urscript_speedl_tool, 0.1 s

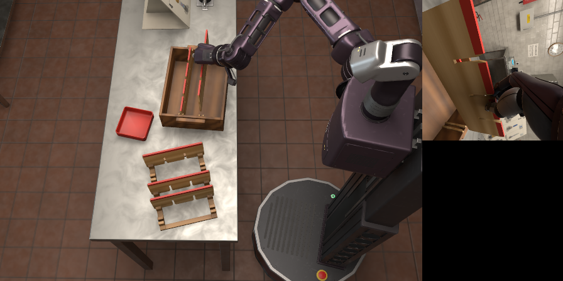R -69 1175 840, -4 81 59, -100 -8 4, 0, tips 12 35 104, 20 46 105, 4 46 105, -9 36 47, -19 36 42. Base. Camera 1370, -3 91 42, 100 4 0

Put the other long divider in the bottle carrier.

speedl(in_tool([0.016, -0.015, 0.007, 0.00, 0.17, 0.07]), a=5)
rq_move(255)
set_thumb([0.000, 0.000, 0.000])
set_index([0.000, 0.000, 0.000])
set_middle([0.000, 0.000, 0.000])
set_ring([0.000, 0.000, 0.000])
set_little([0.000, 0.000, 0.000])
set_base([0.000, 0.000, 0.00])
